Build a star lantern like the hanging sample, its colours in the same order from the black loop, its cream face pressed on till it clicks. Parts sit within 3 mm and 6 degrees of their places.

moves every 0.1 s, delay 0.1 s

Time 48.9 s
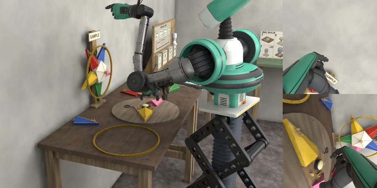C519 R515654686506577564400499510052t515501625i515592625m506543574r490540566l479539559e613634690 L472525666483513598598510516072t515512623i515394624m506456574r490460566l479461560e498602595

R523500556500505500500
R523500556501505500500
R522499556501505500500
R522499557500505500500e527485521
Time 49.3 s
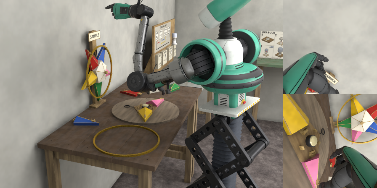C519 R525655710510577563401499517052t515501625i515592625m506543574r490540566l478539560e626630699 L472525666483513598598510516072t515512623i515394624m506456574r490460566l479461560e498602595

R522500557500504499500e526483520
R522499557500504500500e524484517
R523500556500505500500e522485514
R522499556501505500500
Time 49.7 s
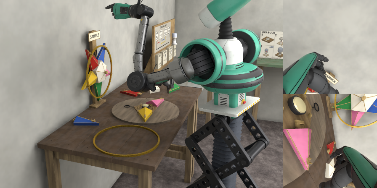C519 R534655732514577562403500523052t515501625i515592625m506543574r490540566l478539560e635625705 L472525666483513598598510516072t515512623i515394624m506456574r490460566l479461560e498602595

R522499557501505500500
R523499557500505500500
R523499556500505500500
R522499556500504500500
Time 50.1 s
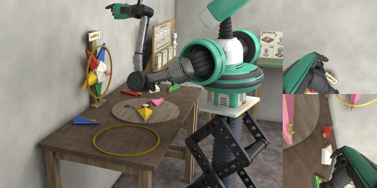C519 R544655756519577561405500530052t515501625i515592625m506543574r490540566l478539560e642619710 L472525666483513598598510516072t515512623i515394624m506456574r490460566l479461560e498602595

R522500556500504500500
R521501554501505500500
R520504550501504500500
R515514539500503500500
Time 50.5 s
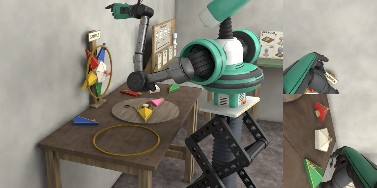C519 R555655783524576560407500537052t515501625i515592625m506543574r490540566l478539560e644613713 L472525666483513598598510516072t515512623i515394624m506456574r490460566l479461560e498602595

R510522527500502500500
R505525512
R501521503
R499513499
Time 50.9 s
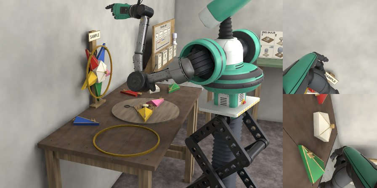C519 R559663793526577559408501540052t515501625i515592625m506543574r490540566l478539560e641614713 L472525667483513598598510516072t515512623i515394624m506456574r490460566l479461560e498602595

R500504499
hold
hold
R500500500t500502500i500498500
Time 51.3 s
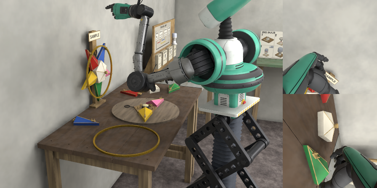C519 R559666793526576559408500539052t515501625i515592625m506543574r490540566l478539560e641616712 L472525666483513598598510516072t515512623i515394624m506456574r490460566l479461560e498602595

R500502500t500504500i500496500m500500499l500500499
R499504500t500501500i500499500m499500500l501500500
R500505500m499500500
R500505500m500500501
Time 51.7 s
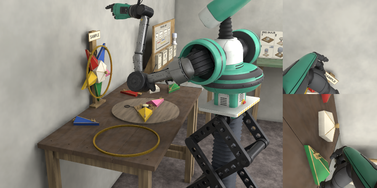C519 R559668793526576559408500539048t515503625i515590626m506543574r490540566l479539559e640616712 L472525666483513598598510516072t515512623i515394624m506456574r490460566l479461560e498602595

R499505500m501500500
R499505500
R500505500
R500505500500501500500
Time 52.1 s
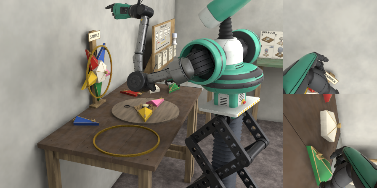C519 R559670793526576559408500539049t515503625i515591625m506543574r490540566l479539560e639617712 L472525666483513598598510516072t515512623i515394624m506456574r490460566l479461560e498602595

R500505500
R500504500
R500505500
R500505500
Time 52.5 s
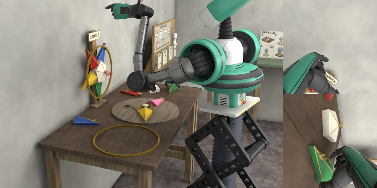C519 R559672793526576559408500540049t515503625i515591625m507543574r490540566l479539560e639617711 L472525666483513598598510516072t515512623i515394624m506456574r490460566l479461560e498602595

R500505500
R500505500
R500505500
R500505500
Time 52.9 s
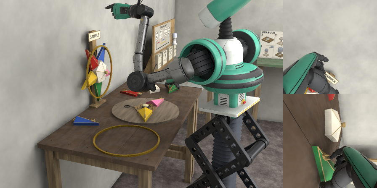C519 R559674793526576559408500540049t515503625i515591625m507543574r490540566l479539560e638618711 L472525666483513598598510516072t515512623i515394624m506456574r490460566l479461560e498602595

hold
hold
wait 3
R500499499
hold
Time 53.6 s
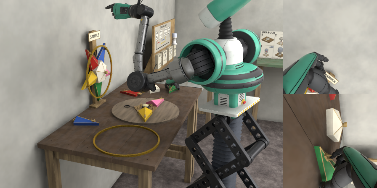C519 R559675793526576559408500540049t515503625i515591625m507543574r490540566l479539560e637619711 L472525666483513598598510516072t515512623i515394624m506456574r490460566l479461560e498602595

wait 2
Rt500504500i501496500
hold
Rt500504500i500496500
Rt500504500i500495500
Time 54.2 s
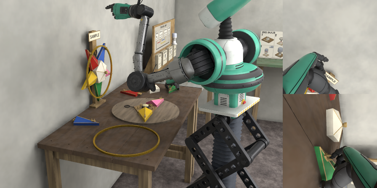C519 R559675793526576559408500540044t515506625i516587625m507543574r490540566l479539560e637619711 L472525666483513598598510516072t515512623i515394624m506456574r490460566l479461560e498602595

Rt500504500
Rt500504500i500495500
Rt500503500i500495500
Rt500499500i499500500
Rt500503500i500497500
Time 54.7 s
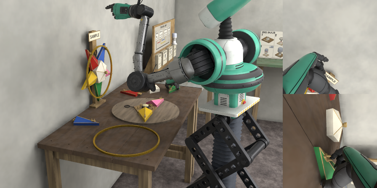C519 R559675793526576559408500540039t515509625i515582626m507543574r490540566l479539560e637619711 L472525666483513598598510516072t515512623i515394624m506456574r490460566l479461560e498602595

Rt500508499i500492499m500500497r500500497l500500498
Rt500512499i501488499l500500497
Rm500500497r500500497
Rt500513499i501487499m500500497r500500497l501501497
Rm500500497r500500497
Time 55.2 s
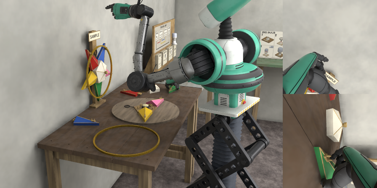C519 R559675793526576559408500540036t515511624i515580625m507543571r490540563l479539557e637619711 L472525666483513598598510516072t515512623i515394624m506456574r490460566l479461560e498602595

Rt501513499m500500497r500500497l501501498
Rm500500497r500501497l500500498
hold
R500493500m500500497r500501497l500500498
R500483500e506492506
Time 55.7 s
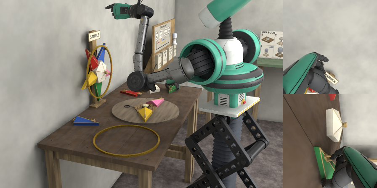C519 R559675793526576559408500540035t515511624i515580625m507544566r490541559l479540553e637619711 L472525666483513598598510516072t515512623i515394624m506456574r490460566l479461560e498602595

R500470498500499500500
R499460493500497500500m500501498r500501499l500501499
R497460481500492500500
R493469463500485500500
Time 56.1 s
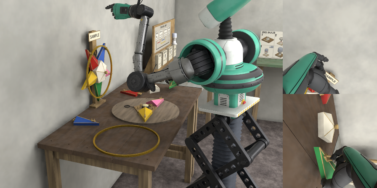C519 R558664792525576560408500538036t515511624i515580625m507544564r490541557l479540552e642614713 L472525667483513598598510516072t515512623i515394624m506456574r490460566l479461560e498602595

R491482449500479500500
R489492442500476499500
R488499438499475499500
R488501437499474500500
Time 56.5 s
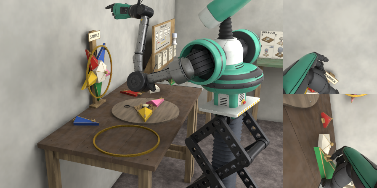C519 R554655773508576565401500511036t515511624i515580625m507545563r490542556l478541551e654608714 L472525666483513598598510516072t515512623i515394624m506456574r490460566l479461560e498602595

R488501437499474500500
R488501438500474500500
R488501438500473500500
R488501438499473499500
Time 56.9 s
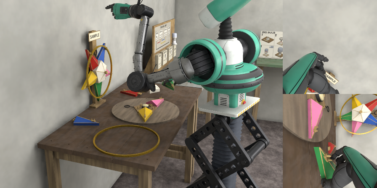C519 R547655742480576562405500469036t515511624i515580625m507545563r490542556l478541551e662602714 L472525666483513598598510516072t515512623i515394624m506456574r490460566l479461560e498602595

R488500439499474500500
R488500439499474500500
R488501439499474500500
R487500439499473500500
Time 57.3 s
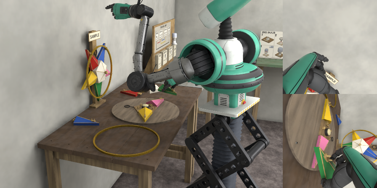C519 R541655719461576552421501439036t515511624i515580625m507545563r490542556l478541551e661601715 L472525666483513598598510516072t515512623i515394624m506456574r490460566l479461560e498602595

R487501440500474500500
R487502442500475500500
R488506449499478500500
R490511459499482500500
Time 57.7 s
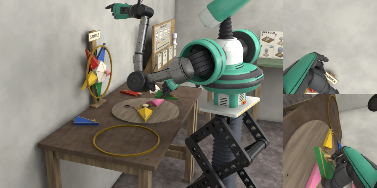C519 R534655690443576532452501412036t515511624i515580625m507545563r490542556l478541551e651607715 L472525666483513598598510516072t515512623i515394624m506456574r490460566l479461560e498602595

R493516473499488500500
R497519488499494500500
R500516497
hold
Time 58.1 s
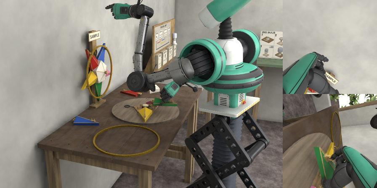C519 R532662680440576522465500406036t515511624i515580625m507545563r490542556l478541551e647611714 L472525666483513598598510516072t515512623i515394624m506456574r490460566l479461560e498602595

hold
hold
R500501501
R500503501
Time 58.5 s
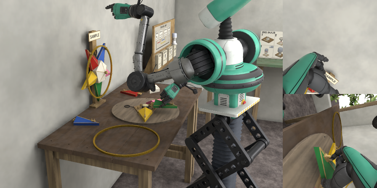C519 R532663680439576522466500406036t515511624i515580625m507545563r490542556l478541551e647612714 L472525666483513598598510516072t515512623i515394624m506456574r490460566l479461560e498602595

R500504500
R499504500
R499505501
R500505501500500499500
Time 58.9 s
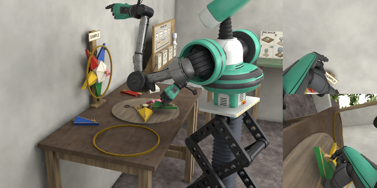C519 R532665680439576522466500406036t515511624i515580625m507545563r490542556l478541551e647612714 L472525666483513598598510516072t515512623i515394624m506456574r490460566l479461560e498602595

R500505500
R500504500
R500505500
R500505500
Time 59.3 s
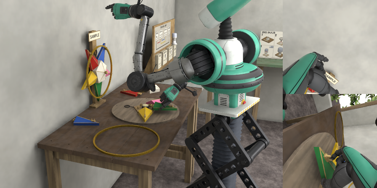C519 R532668681440577522466500406036t515511624i515580625m507545563r490542556l478541551e646613713 L472525666483513598598510516072t515512623i515394624m506456574r490460566l479461560e498602595

R500505500
R500504500
R500504499
R500505499
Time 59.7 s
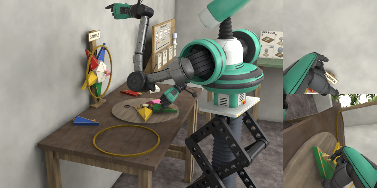C519 R532670681440577522466500406036t515511624i515580625m507545563r490542556l478541551e646614713 L472525666483513598598510516072t515512623i515394624m506456574r490460566l479461560e498602595

R500505500
R500505501
R500504500
R500502500
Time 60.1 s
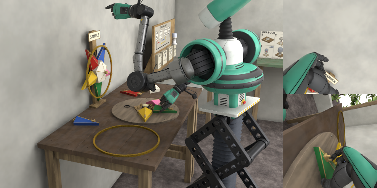C519 R532672681440577522466500406036t515511624i515580625m507545563r490542556l478541551e646614712 L472525666483513598598510516072t515512623i515394624m506456574r490460566l479461560e498602595

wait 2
R500500500t501506500i501494500
Rt501500500i501500500
R500499500t500499500i500501500
Rt500499500i500501500
R500498500t500498500i500502500
Rt500497500i500503500
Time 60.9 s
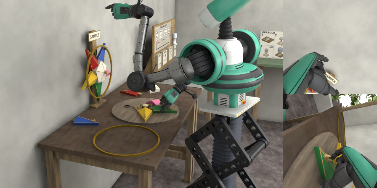C519 R532672681440577522466500406039t515509624i515582626m507545563r490542556l478541551e646614712 L472525666483513598598510516072t515512623i515394624m506456574r490460566l479461560e498602595

R500498500t500495500i500506500m500499504r500499504l500500502
R500499500t500498500m500498507l500499503
Rm500498507r500497504l501497504
Rm500500506r500499505l501499505
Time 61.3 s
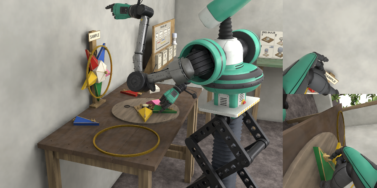C519 R532671681440577522466500406045t516505624i515587626m507543568r490541560l478540554e646614712 L472525666483513598598510516072t515512623i515394624m506456574r490460566l479461560e498602595

R500498500m500501504l500500504
R500491500m500501503r500501503
R500481500r500500502l500500502
R500472499
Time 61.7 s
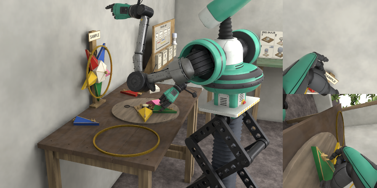C519 R532669681440577522466500406045t516506624i515588626m507543573r490540565l478539558e646614713 L472525666483513598598510516072t515512623i515394624m506456574r490460566l479461560e498602595

R500468499
R500472500
R500480500
R500489500
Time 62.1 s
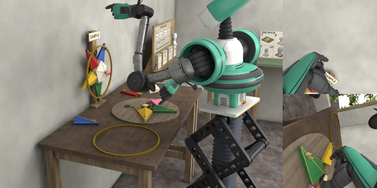C519 R532657681440577522466500406045t516506624i515588626m507543574r491540566l479539559e647610715 L472525666483513598598510516072t515512623i515394624m506456574r490460566l479461560e498602595

R500496500
hold
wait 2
L500501500499500500500
L498504501497500501500
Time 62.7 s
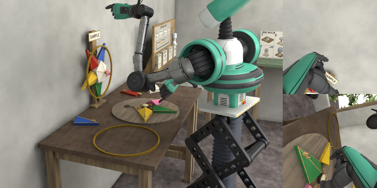C519 R532655681440577522466500406045t516506624i515588626m507543574r490540566l479539559e647609715 L472525666483514598598510516072t515512623i515394624m506456574r490460566l479461560e498602595

L495509503494501502500e501503498
L493514504491502504500e502505498
L491519505488503505500e502506497
L488524506485504506500e501507495
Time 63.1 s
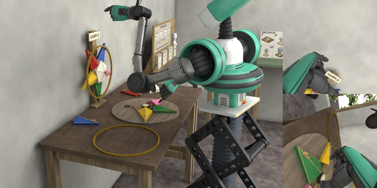C519 R532655681440577522466500406045t516506624i515588626m507543574r490540566l479539559e647609715 L469530668484523596598516512072t515512623i515394624m506456574r490460566l479461560e498603594

L486528506482504507500e501507494
L486534505480506508500e502508493
L485538504478507509500e503510492
L483542503477509510500e503510491
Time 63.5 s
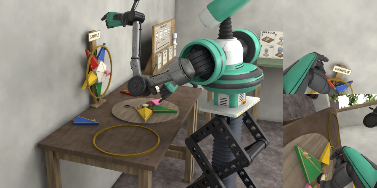C519 R532655681440577522466500406045t516506624i515588626m507543574r491540566l479539559e647609715 L463547670487550586595531496072t515512623i515394624m506456574r490460566l479461560e499608591

L482545502476511510500e503511491
L483549500475512511500e504511490
L483552498474514512500e505512489
L483553495475516513500e505512488
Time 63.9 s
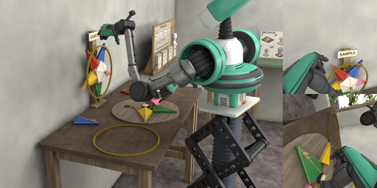C519 R532655681440577522466500406045t516506624i515588626m507543574r490540566l479539559e647609715 L456565670490573567587539471072t515512623i515394624m506456574r490460566l479461560e500611587

L484555492475518513500e505513487
L485556489476519513500e506512487
L485556487478520513500e506511487
L486555485479521513500e506511486
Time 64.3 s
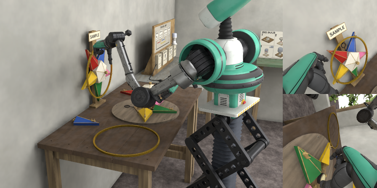C519 R532655681440577522466500406045t516506624i515588626m507543574r490540566l479539559e647609715 L449590666488591540566538435072t515512623i515394624m506456574r490460566l479461560e502617582

L487554484481522513500e506511487
L488552483483522512500e506510487
L489550482484522512500e506509487
L491547481486522512500e507508487
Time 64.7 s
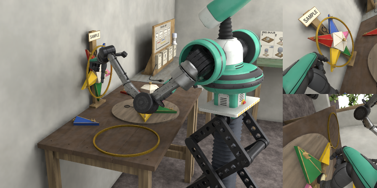C519 R532655681440577522466500406045t516506624i515588626m507543574r491540566l479539559e647609715 L443614658479596520534526410072t515512623i515394624m506456574r490460566l479461560e505621576

L492544482488521511500e507507488
L493541482490520511500e506507488
L494538482492519510500e506507489
L495534483493517509500e506506490
